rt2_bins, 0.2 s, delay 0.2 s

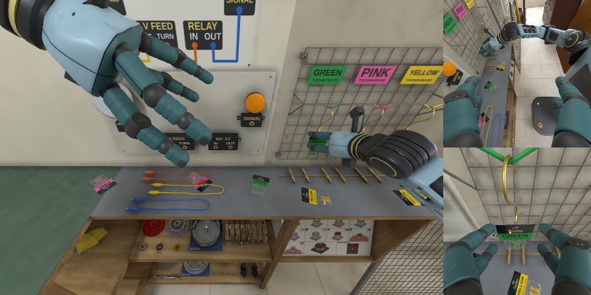R 570 -316 218, 88 0 -47, 0 -100 0, 66, tips 19 -41 131, 19 41 131, -19 41 131, -19 -41 131. L 333 33 429, 8 -77 -63, -100 -2 -9, 112, tips 19 66 131, 19 -66 131, -19 -66 131, -19 66 131. Base. Head 0 37. Camera 140 -1 516, 80 0 -61, 0 -100 0

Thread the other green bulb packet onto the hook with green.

0 110 138 117 140 144 121 102 128 128 128 128 128 128 128 128 128 128 128 128 128 128 128 128 128 128 0 128 128 128 128 128 128 128 128 128 128 128 128 128 128 128 128 128
